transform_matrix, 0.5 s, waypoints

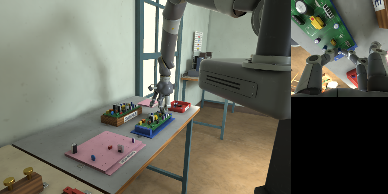R 672 66 53, 5 1 -100, 99 11 5, 6, tips 0 -15 175, 30 103 174, 0 14 177, -30 94 176. Base. Camera -321 455 419, 93 -26 -26, -27 -96 1
matrix: -0.115 0.992 0.048 0.672 0.993 0.115 0.008 0.066 0.003 0.048 -0.999 0.053; gripper: 0.006; thumb: 0.000 -0.015 0.175; index: 0.030 0.103 0.174; middle: 0.000 0.014 0.177; ring: -0.030 0.094 0.176
base: 0.000 0.000 0.000

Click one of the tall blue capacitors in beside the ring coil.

matrix: -0.116 0.992 0.046 0.671 0.993 0.115 0.008 0.066 0.003 0.047 -0.999 0.054; gripper: 0.000; thumb: 0.000 0.006 0.165; index: 0.030 0.109 0.170; middle: 0.000 -0.023 0.156
